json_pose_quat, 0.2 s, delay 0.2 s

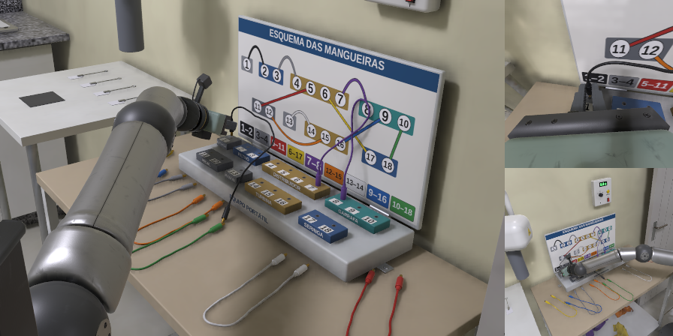R 929 -102 103, 75 -51 -42, -56 -83 0, 10. Base. Camera -427 -232 639, 90 5 -43, 6 -100 1
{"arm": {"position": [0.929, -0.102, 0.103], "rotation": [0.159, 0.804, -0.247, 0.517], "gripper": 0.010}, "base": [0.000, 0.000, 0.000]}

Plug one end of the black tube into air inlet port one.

{"arm": {"position": [0.929, -0.101, 0.089], "gripper": 0.000}}
